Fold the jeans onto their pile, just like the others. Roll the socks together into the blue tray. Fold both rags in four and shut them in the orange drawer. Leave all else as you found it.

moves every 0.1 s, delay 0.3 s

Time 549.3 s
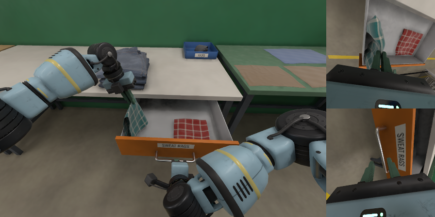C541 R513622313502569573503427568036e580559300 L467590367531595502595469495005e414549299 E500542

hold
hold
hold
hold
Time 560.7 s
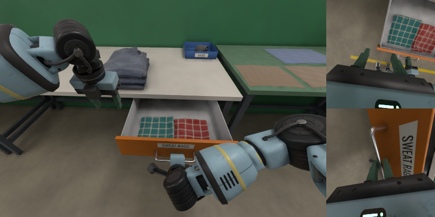C541 R513632325503568573503427568012e580562299 L455572341501598520600500496060e393539289 E500542

R500500500500500500496
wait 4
R500500502
R500500504
R501500508
R501500511
R501500513
R501500515501500500500
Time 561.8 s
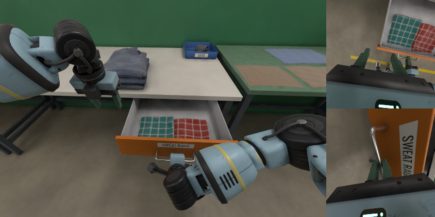C541 R513632327503568573503427568012e581562299 L455572341501598521600500496060e393539289 E500542

R501500518
R501500521e498494502
R501500522501500500500
R501500522502500500500
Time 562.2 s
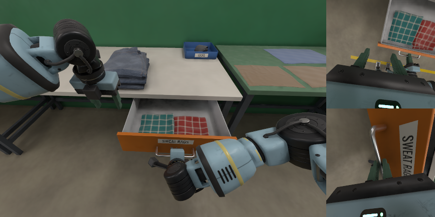C541 R513632333503568573503427568012e581561299 L455572341501598521600500496060e393539289 E500542

R501500523
R501500525502500500500
R501500526502500500500
R501500526502500500500
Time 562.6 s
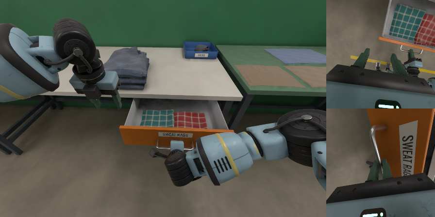C541 R514631342503567574503426567012e581559300 L455572341501598521600500496060e393538289 E500542

R501500527502500500500
R501501528502500500500
R501501528502500500500
R501501527502500500500e491499502
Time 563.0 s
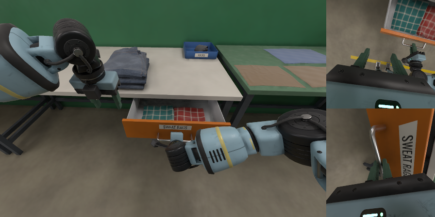C541 R514631353503566575503425566012e580559300 L455572341501598521600500496060e393538289 E500542

R501501525502500500500
R501501524502500500500
R501501523
R501501523
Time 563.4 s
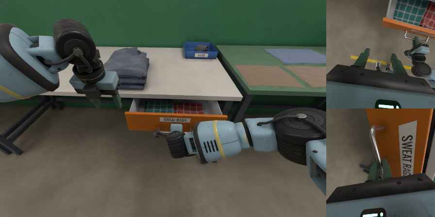C541 R515631365503564577503423564012e577559301 L455572341501598521600500496060e393538289 E500542

R501501524501500500500
R501501524
R501501523
R501501521501500500500
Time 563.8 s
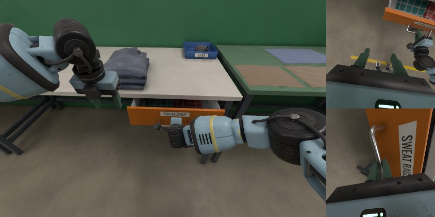C541 R515631375503563578503422563012e574560301 L455572341501598521600500496060e393539290 E500542

R501502520
R501502519501500500500
R501502517
R500501514501500500500
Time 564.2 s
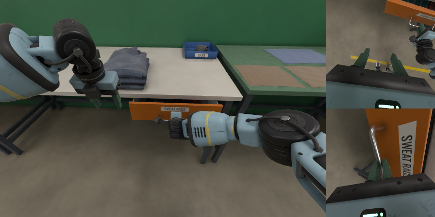C541 R515631384503562578503422562012e569561301 L455572341501598521600500496060e393539290 E500542

R500502512
R500502510
R500502509
R500502508
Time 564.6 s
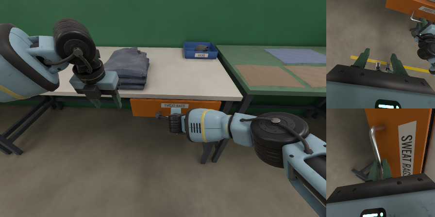C541 R516631390503562579503421562012e565563301 L455572341501598521600500496060e393538290 E500542

R500502507
R500502506
R500502505
R500502504
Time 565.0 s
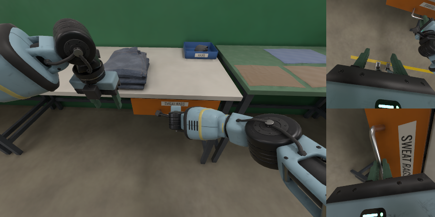C541 R516631393503562579503421562012e563564300 L455572341501598521600500496060e393538290 E500542

R500502504
R500502504
hold
R500502502
